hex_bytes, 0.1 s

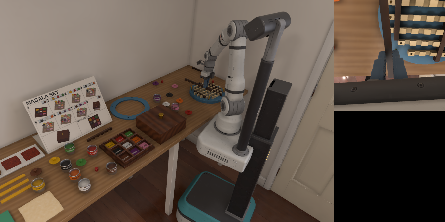R 312 867 1538, -1 100 -1, 65 1 76, 11. Base. Camera 1859, 3 58 81, 100 -5 0

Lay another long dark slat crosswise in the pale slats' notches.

7C88E88707FD7FF86BFFF800800800
